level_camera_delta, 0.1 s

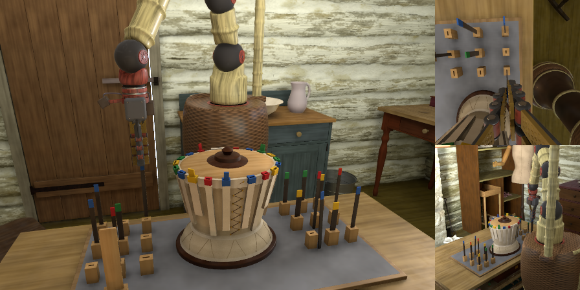R -217 303 784, 0 100 1, -22 -1 97, 2. Base. Camera 551, 0 32 95, 100 0 0

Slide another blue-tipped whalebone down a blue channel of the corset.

R513451503499505501498 B500500500
